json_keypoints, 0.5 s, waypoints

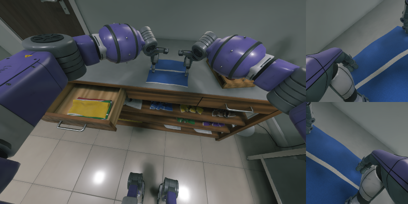R 699 -114 832, 2 0 -100, 100 0 2, 74, tips 15 2 125, 21 91 126, 4 92 126, -13 92 122. L 705 73 833, 2 0 -100, -100 5 -2, 74, tips 15 -2 125, 21 -91 126, 4 -92 126, -13 -92 122. Base. Head 8 56. Camera 177 10 1225, 55 8 -83, 14 -99 0
{"right": {"points": [696.5, -113.3, 951.8, 651.7, -113.7, 831.0, 745.5, -113.7, 832.6], "thumb": [15.0, 2.3, 124.8], "index": [20.8, 90.8, 125.7], "middle": [4.0, 91.5, 125.8], "ring": [-12.9, 92.1, 121.7]}, "left": {"points": [703.2, 73.6, 952.9, 658.1, 75.7, 832.1, 752.4, 70.7, 833.8], "thumb": [14.9, -2.1, 124.7], "index": [21.0, -91.4, 125.7], "middle": [3.9, -91.7, 125.6], "ring": [-12.8, -92.1, 121.9]}, "base": [0.0, 0.0, 0.000], "head": [0.140, 0.978]}

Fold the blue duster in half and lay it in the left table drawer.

{"right": {"points": [696.6, -113.1, 934.8, 651.8, -113.5, 814.1, 745.4, -113.6, 815.7], "thumb": [15.1, 2.4, 124.8], "index": [20.8, 91.0, 125.7], "middle": [4.1, 91.8, 125.8], "ring": [-12.8, 92.3, 121.7]}, "left": {"points": [703.3, 73.9, 935.0, 658.2, 75.9, 814.2, 752.4, 71.0, 815.8], "thumb": [14.9, -2.7, 124.7], "index": [21.0, -91.6, 125.7], "middle": [4.0, -91.9, 125.6], "ring": [-12.7, -92.3, 121.9]}, "base": [0.0, 0.1, 0.000], "head": [0.139, 0.976]}
